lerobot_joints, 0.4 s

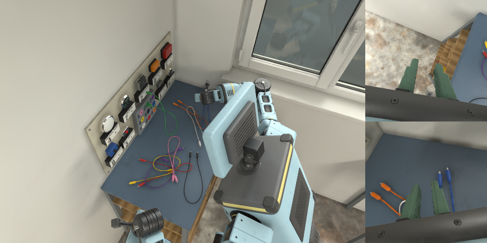R joints 136 72 -104 114 48 -95 100, 533 -510 106, 36 -61 -70, -86 -50 -1, 19. L joints 129 72 -50 114 90 -116 48, 450 415 293, 41 9 -91, 18 -98 -1, 28. Torso joints 312. Base. Camera 177 586 1279, 25 -57 -78, -91 -42 1
{"right_j1.pos": 135.9, "right_j2.pos": 72.5, "right_j3.pos": -103.6, "right_j4.pos": 113.8, "right_j5.pos": 48.2, "right_j6.pos": -95.2, "right_j7.pos": 100.0, "right_grip.pos": 17, "left_j1.pos": 129.3, "left_j2.pos": 72.1, "left_j3.pos": -50.4, "left_j4.pos": 114.3, "left_j5.pos": 90.0, "left_j6.pos": -115.6, "left_j7.pos": 48.4, "left_grip.pos": 25, "t1.pos": 311.7, "forward.pos": 0.0, "left.pos": 0.0, "turn_left.pos": 0.0}

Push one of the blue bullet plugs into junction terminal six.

{"right_j1.pos": 133.2, "right_j2.pos": 73.4, "right_j3.pos": -109.7, "right_j4.pos": 108.8, "right_j5.pos": 45.6, "right_j6.pos": -91.8, "right_j7.pos": 107.5, "right_grip.pos": 17, "left_j1.pos": 129.6, "left_j2.pos": 71.9, "left_j3.pos": -50.3, "left_j4.pos": 114.1, "left_j5.pos": 90.0, "left_j6.pos": -115.8, "left_j7.pos": 48.4, "left_grip.pos": 25, "t1.pos": 310.0, "forward.pos": 0.0, "left.pos": 0.0, "turn_left.pos": 0.0}
